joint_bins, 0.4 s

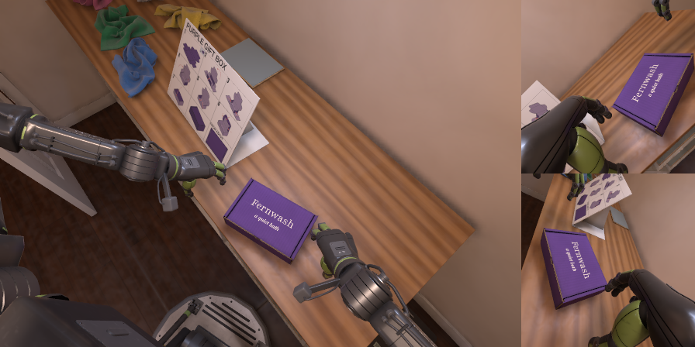R joints 87 63 -106 126 54 -44 39, 416 -165 943, 2 0 -100, 78 62 1, 73, tips 15 3 124, 24 91 125, 6 91 125, -10 41 66, -21 39 60. L joints 103 59 -124 127 48 -41 57, 422 177 944, 0 0 -100, -86 51 0, 72, tips 15 -3 124, 24 -90 126, 6 -90 125, -9 -41 66, -21 -39 59. Torso joints 468. Base. Camera 213 -116 1666, 39 23 -89, 51 -86 0

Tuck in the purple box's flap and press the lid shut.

done
